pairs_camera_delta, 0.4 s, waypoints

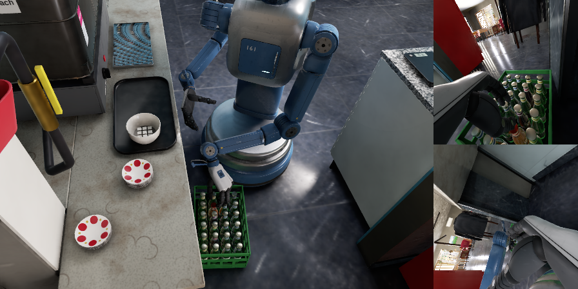R -68 -164 1666, 76 49 -43, -60 79 -16, 136, tips 21 -16 175, 30 148 177, 6 149 178, -18 150 173, -40 147 146. L -9 295 1659, -17 81 56, -70 -50 51, 42, tips 21 -35 177, 33 -98 178, 9 -98 178, -14 -57 94, -30 -56 85. Camera 1726, 5 -63 -77

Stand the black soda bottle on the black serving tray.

R: position x=+0 y=+0 z=+0 rotation rx=-0.1 ry=+0.0 rz=+0.0 thumb thumb_x=+0 thumb_y=+0 thumb_z=+0 index index_x=+0 index_y=+0 index_z=+0 middle middle_x=+0 middle_y=+0 middle_z=+0 ring ring_x=+0 ring_y=+0 ring_z=+0 little little_x=+0 little_y=+0 little_z=+0 | L: position x=-1 y=+21 z=+25 rotation rx=+0.6 ry=-0.2 rz=+0.4 grip=+1 thumb thumb_x=+0 thumb_y=+0 thumb_z=+0 index index_x=+0 index_y=-1 index_z=+1 middle middle_x=+0 middle_y=+0 middle_z=+0 ring ring_x=+0 ring_y=+0 ring_z=+0 little little_x=+0 little_y=+0 little_z=+0
